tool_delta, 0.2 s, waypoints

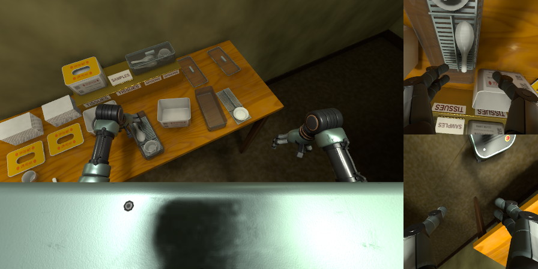R 360 687 251, 0 100 0, -94 0 33, 87, tips 0 -53 146, 12 52 147, -12 51 147. L -349 738 385, -14 94 30, -86 4 -50, 80, tips 0 49 146, 12 -48 147, -12 -48 147. Base. Head 0 65. Camera 834, 0 91 42, 100 0 0

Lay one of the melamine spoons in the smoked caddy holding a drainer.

R500500500500500500501t500500500i500500500m500500500 L519515495497523502499t500500499i500501500m500500500 B500500500
